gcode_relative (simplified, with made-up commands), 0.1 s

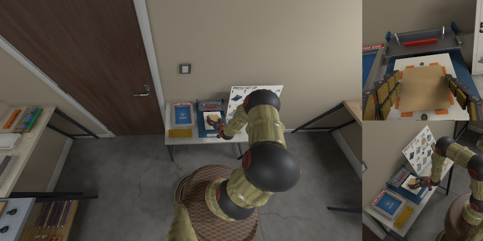R 604 -61 934, 76 11 -64, 6 -99 -10, 94. Base. Camera 43 193 1895, 49 2 -87, 5 -100 0

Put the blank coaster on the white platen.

G91 G1 X0.0 Y0.0 Z0.0 A0.0 B0.0 C0.0 S104.4
